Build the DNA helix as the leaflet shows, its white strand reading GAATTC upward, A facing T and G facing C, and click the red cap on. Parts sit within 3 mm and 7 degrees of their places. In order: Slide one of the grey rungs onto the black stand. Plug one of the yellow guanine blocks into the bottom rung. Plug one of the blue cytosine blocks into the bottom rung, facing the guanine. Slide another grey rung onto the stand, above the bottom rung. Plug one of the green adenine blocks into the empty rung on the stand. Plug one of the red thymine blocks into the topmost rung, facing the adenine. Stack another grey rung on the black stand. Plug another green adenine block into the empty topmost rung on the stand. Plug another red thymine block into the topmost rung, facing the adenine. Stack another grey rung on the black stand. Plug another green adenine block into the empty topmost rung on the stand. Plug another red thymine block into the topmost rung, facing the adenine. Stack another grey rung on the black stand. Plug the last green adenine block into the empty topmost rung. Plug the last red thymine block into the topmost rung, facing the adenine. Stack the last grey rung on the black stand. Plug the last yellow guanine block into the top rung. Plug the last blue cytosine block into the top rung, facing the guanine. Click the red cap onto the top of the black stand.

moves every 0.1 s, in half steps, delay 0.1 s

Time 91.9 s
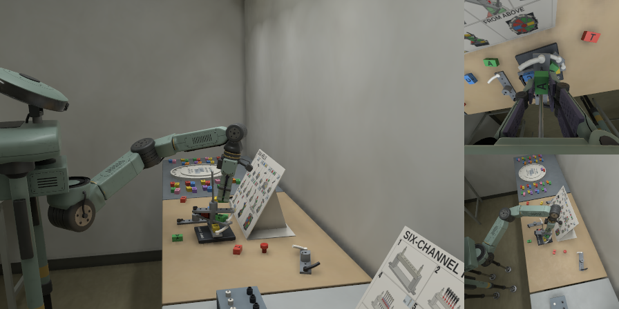C512 R487623624478598502490500401023e413583638

R500522500
R500514500
R500510500
R500510500
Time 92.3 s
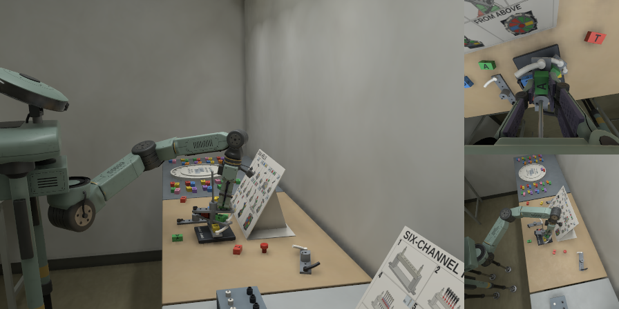C512 R487628624478597502490500401023e413585639

R500508500
R500508500
R500504500
hold
